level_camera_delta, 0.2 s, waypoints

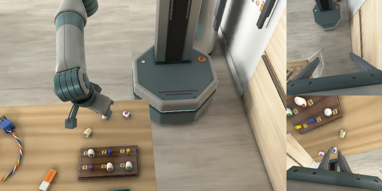R -131 753 502, 16 93 32, -90 0 44, 31. L 294 548 689, 0 100 0, 100 0 7, 128. Camera 797, 0 80 60, 100 0 0

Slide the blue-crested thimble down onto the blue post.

R500520501499501500500 L500500500500500500500
